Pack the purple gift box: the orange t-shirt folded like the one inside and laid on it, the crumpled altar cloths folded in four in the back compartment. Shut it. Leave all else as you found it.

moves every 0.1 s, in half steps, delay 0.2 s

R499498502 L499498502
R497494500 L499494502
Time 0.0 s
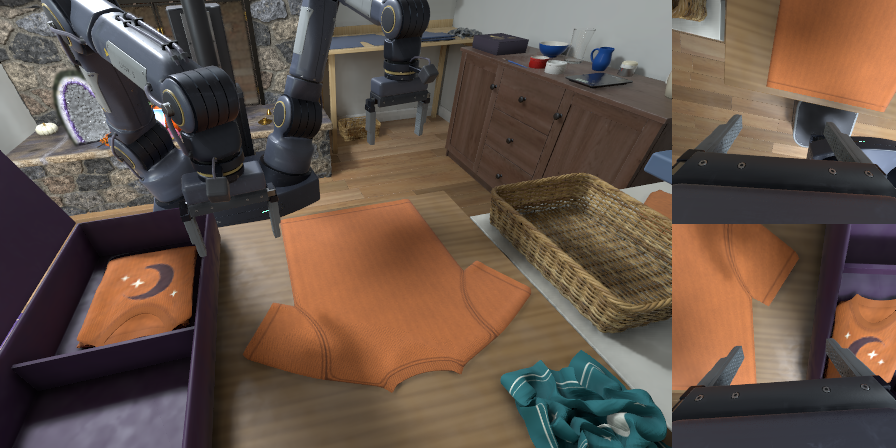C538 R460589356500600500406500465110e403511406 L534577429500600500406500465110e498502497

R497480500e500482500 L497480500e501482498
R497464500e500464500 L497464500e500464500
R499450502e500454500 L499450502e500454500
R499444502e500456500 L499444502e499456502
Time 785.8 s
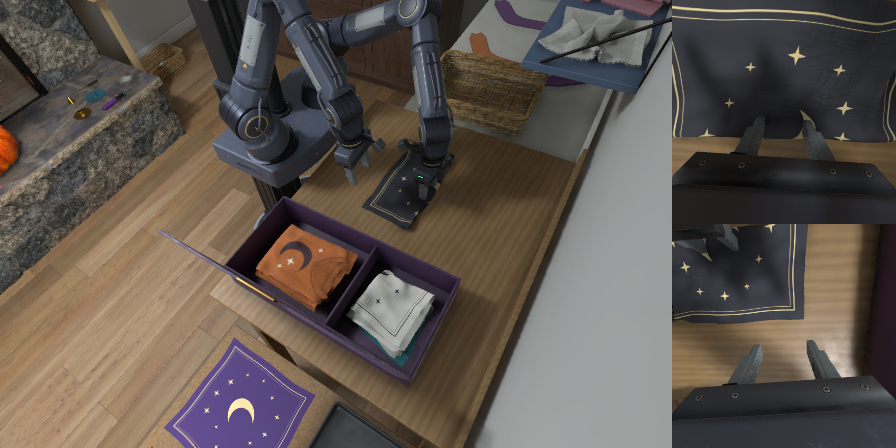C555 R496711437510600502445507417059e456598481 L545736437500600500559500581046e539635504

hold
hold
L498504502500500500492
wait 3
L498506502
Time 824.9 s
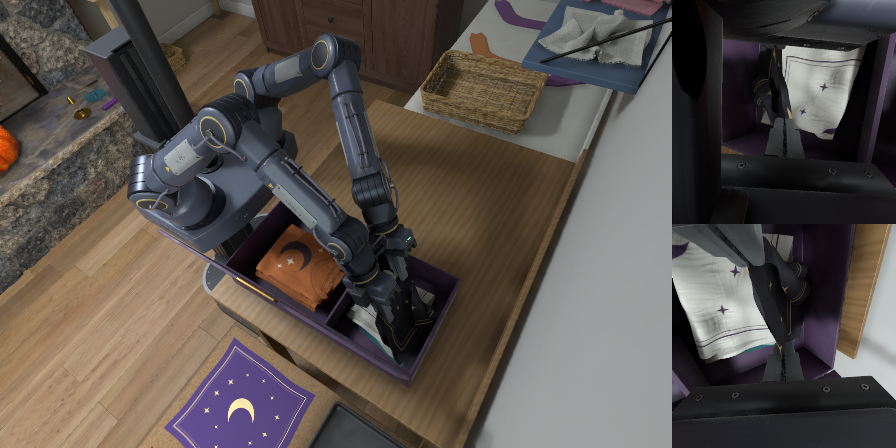C555 R506715331531588463574453451003e436621395 L517715356526586456426547549002e486629451

R489504508 L489502508
R489504508 L491502507
R489502508500500502500 L489502508500500502500
R491502507 L489504508
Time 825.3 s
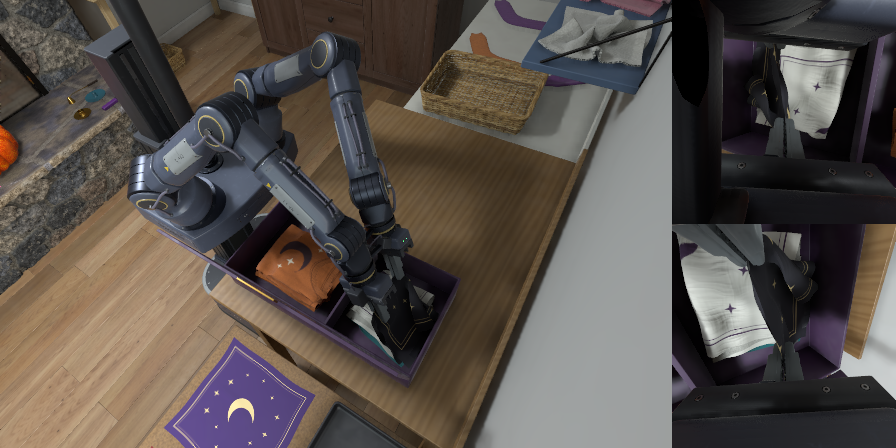C555 R505716332530588464574454451003e436620395 L515716358525587457426546549002e486628451

R489504508500500502500 L489504508
R489504508 L489504508
R489502506 L487502508502500502500
R489502506502500502500 L489502508
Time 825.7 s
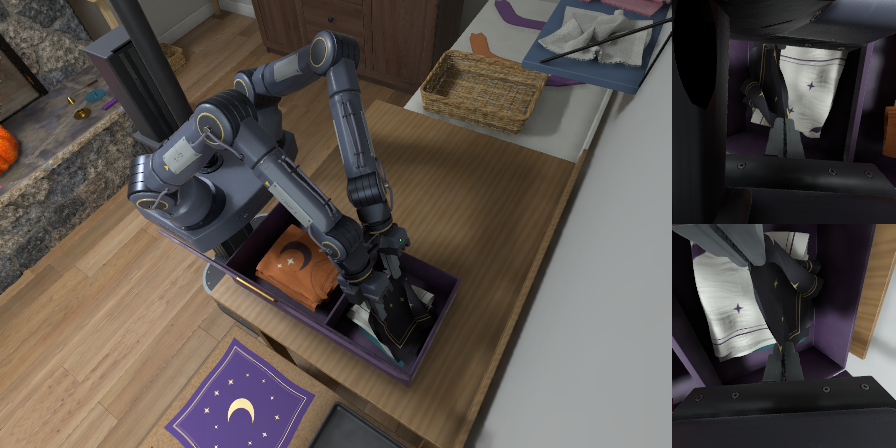C555 R503717334529589464575455451003e436619396 L513717359524587457426545549002e485627452

R489504506 L489504508
R489504508 L489504508
R489504508 L489504508
R489504508 L491502507500500502500
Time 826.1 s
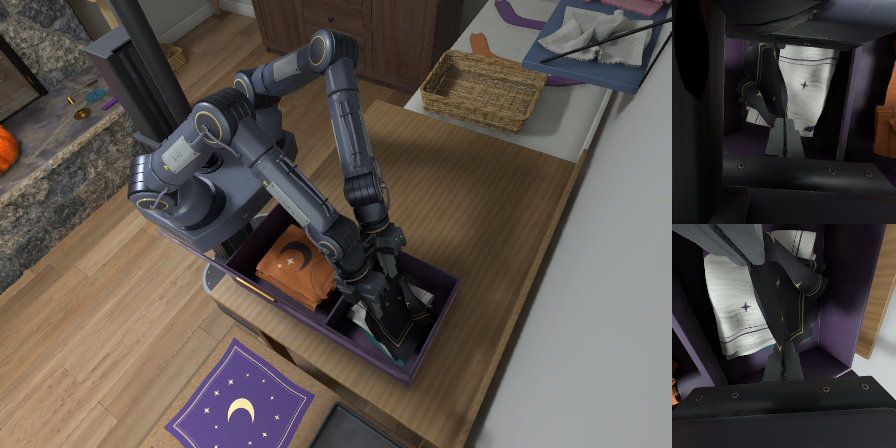C555 R501718335529589465575456450003e435619396 L511718360523588458425544550002e485626452

R489504508500500502500 L491502507
R491504507 L489504508
R491504507 L489504508
R489504508 L489504508
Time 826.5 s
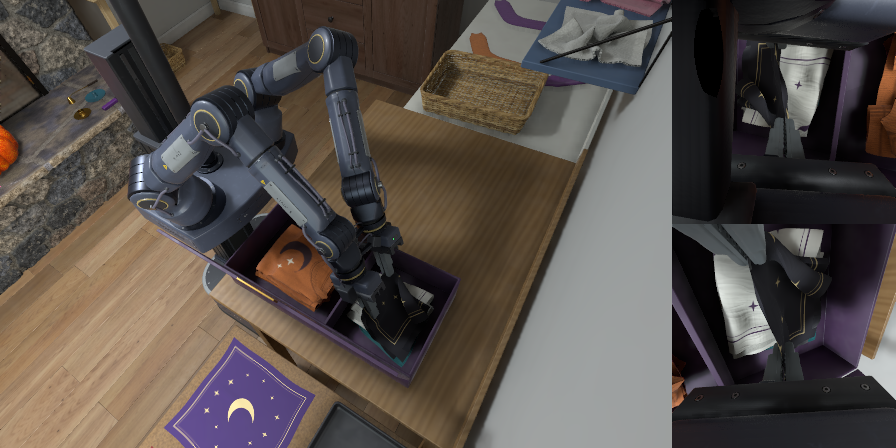C555 R499719336528589465575457450003e435618397 L509719362522588458425543550002e485626452

R489504508 L489504508
R489504508502500502500 L487504506502500502500
R489504508 L489502506
R491504505 L491502505
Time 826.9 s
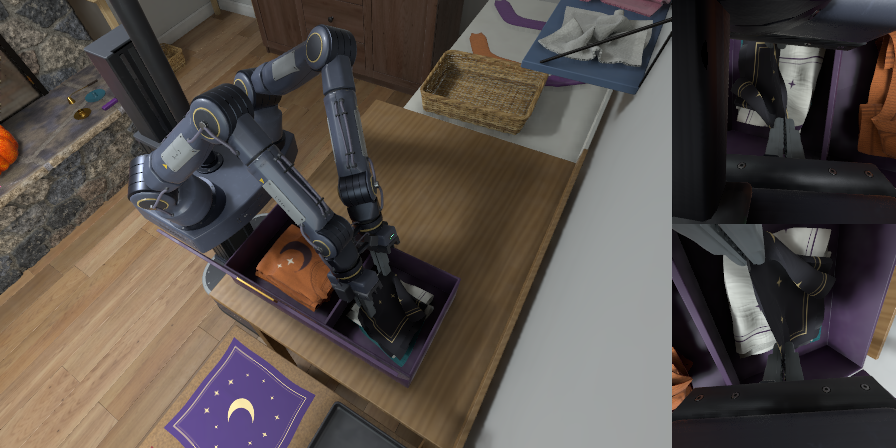C555 R497720337528589465575457450003e434618397 L507720363522588458425543550002e484625452

L495500505
L496500503
hold
hold
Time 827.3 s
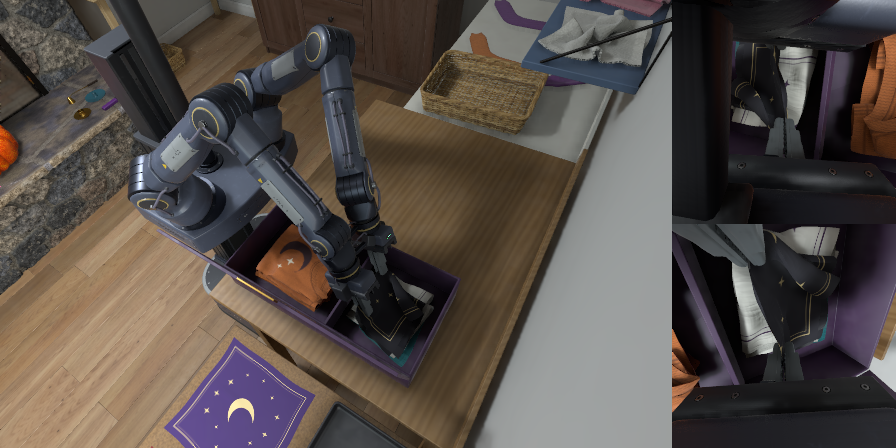C555 R496721338527590466575458450003e434617397 L506721364522588459425542550002e484624452

hold
R498498502 L498500502
R496500503 L499502504
R497502504 L497504504
R497504504 L497504504
R499504504 L497504504
R497504504498500500500 L497506504
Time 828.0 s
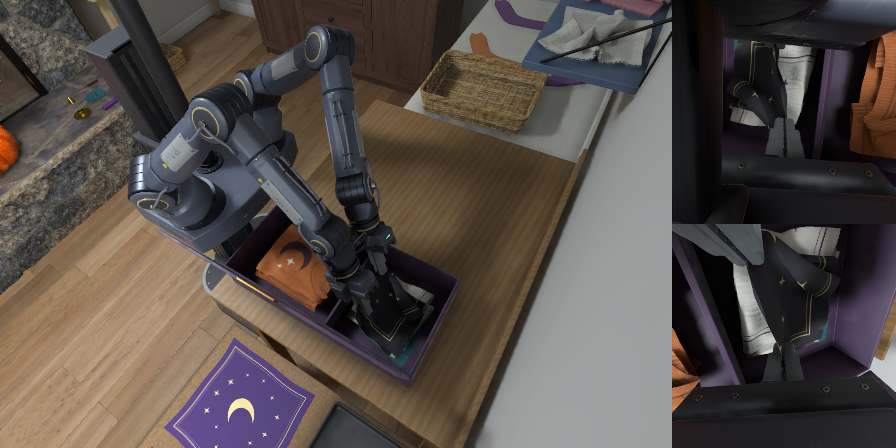C555 R496722339527590466575458450003e434617397 L506721364522588459424542550002e483624452

hold
R496502503 L498504502
R498502502 L498502502
hold
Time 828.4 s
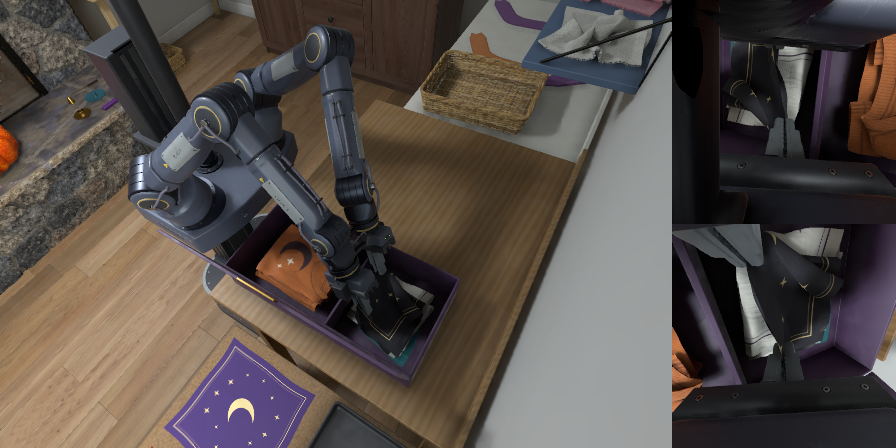C555 R495723339527590465575457450003e435618398 L505722365522588459425542550002e483625452

hold
hold
R500496500500500500510 L500498500498498500510
R502496498500500500508e504506501 L502496500498498500509
R504496497e504506501 L504496497500500500500
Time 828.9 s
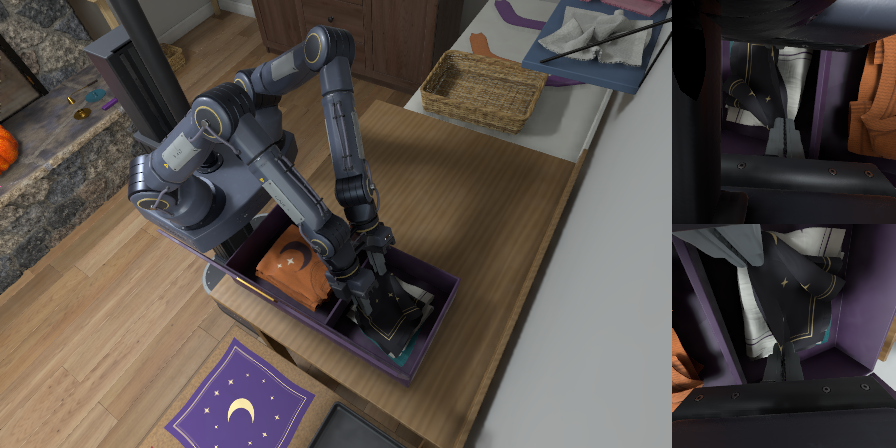C555 R495723339527590465575458450003e435618398 L505723365522588459424542550002e483625452

R504496497500500500514e504506499 L504494497500500500515
R504494497e504504497 L504496497500500500500
R504494497500500500509e504504497 L504494497500500500511
R504494497 L504496497
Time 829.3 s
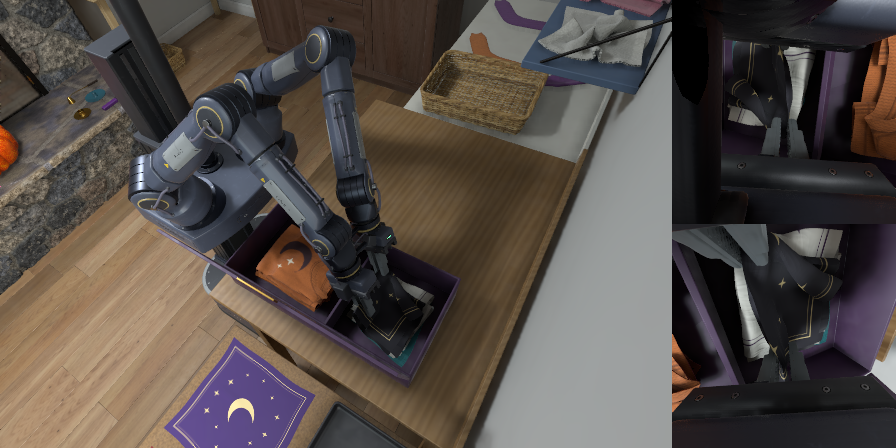C555 R496723339527590465575458450011e435619399 L506722364522588458424542549012e484625452

R504496497 L502496498
hold
hold
R498498500 L500498502
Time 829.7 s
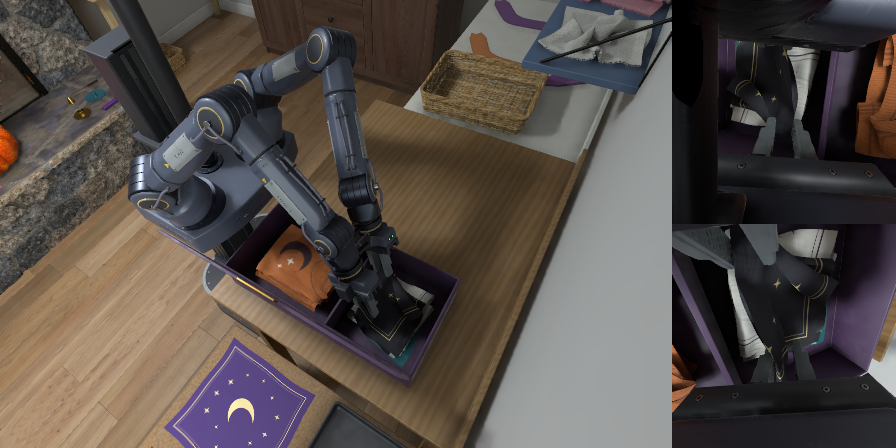C555 R497722338527590465576458450022e436619398 L507722364522588458424542550022e484626452

hold
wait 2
R493492505 L493490505
R489488510 L489482510
R486482514 L486476514
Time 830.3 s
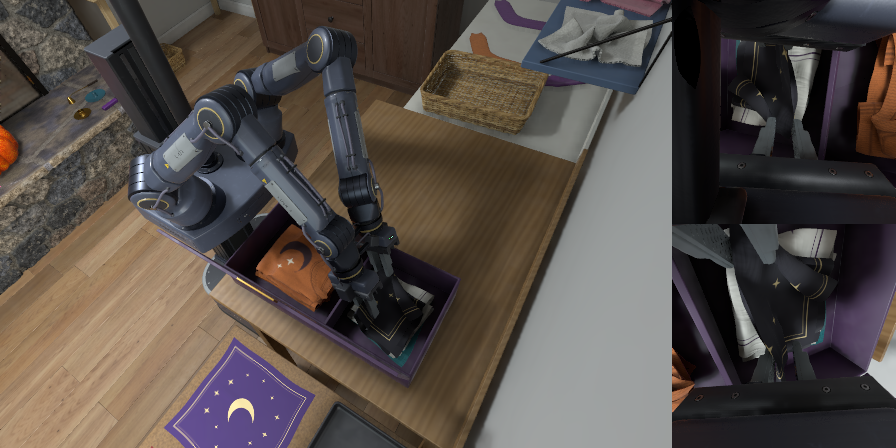C555 R497722338527590465576458450022e435619398 L507722364522588458424542550022e484625453

R486482516 L486476516
R484478516 L488472516
R484476516 L490470517
R484472514 L494468519503500504500
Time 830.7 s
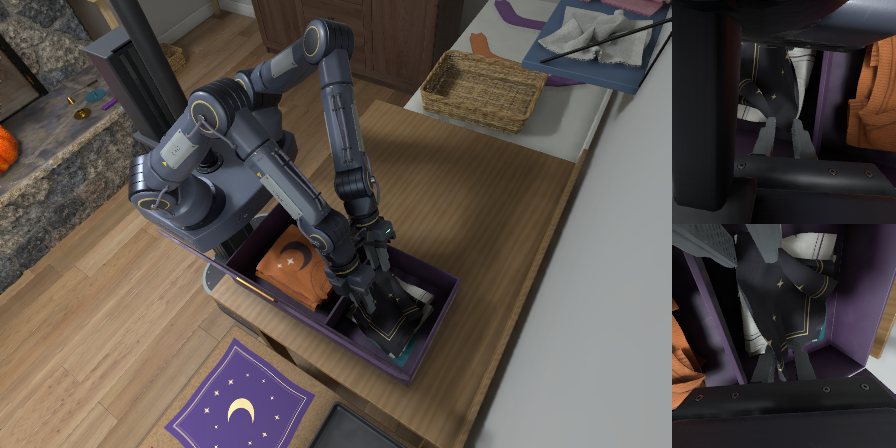C555 R495719341527590465576458450022e432615401 L505717366522588458424542550022e482621456

R483470512 L501466522507500507500
R485466512503500504500 L505464526507500509500
R487466510505500507500 L506464529508500511500
R489464508505500509500 L506466529510500511500
